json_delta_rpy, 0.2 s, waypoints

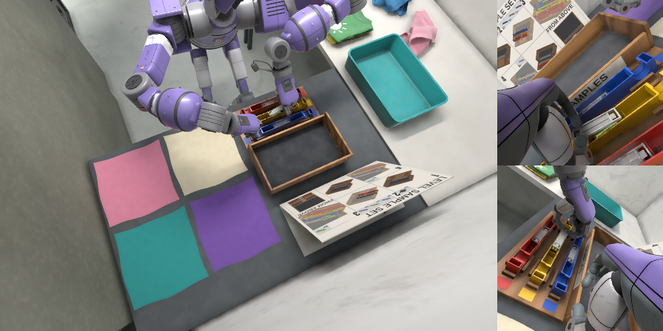R 572 -43 119, 0 0 -100, -4 100 0, 15, tips 17 26 107, 17 68 108, 6 44 74, -10 40 66. L 485 136 68, -3 12 -99, -99 -11 1, 6, tips 18 -31 107, 18 -60 108, 7 -45 64, -10 -42 58. Base. Camera 938 -177 933, -29 13 -95, 30 95 4

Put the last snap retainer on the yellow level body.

{"right": {"position": {"x": 0.0, "y": -0.5, "z": -0.1}, "thumb": {"thumb_x": 0.0, "thumb_y": 0.1, "thumb_z": 0.0}, "index": {"index_x": -0.3, "index_y": 0.0, "index_z": -0.1}, "middle": {"middle_x": 0.0, "middle_y": 0.0, "middle_z": 0.1}, "ring": {"ring_x": 0.0, "ring_y": -0.5, "ring_z": -0.5}}, "left": {"position": {"x": 0.0, "y": -0.7, "z": -4.9}, "rotation": {"roll": -0.6, "pitch": -0.2, "yaw": 0.1}, "grip": 0.00, "thumb": {"thumb_x": -1.0, "thumb_y": -4.0, "thumb_z": -2.0}, "index": {"index_x": 0.8, "index_y": 4.5, "index_z": -2.0}, "middle": {"middle_x": 0.0, "middle_y": 0.0, "middle_z": -0.1}, "ring": {"ring_x": 0.0, "ring_y": 0.7, "ring_z": 0.7}}, "base": {"forward": 0.0, "left": 0.1, "turn_left": 0.0}}
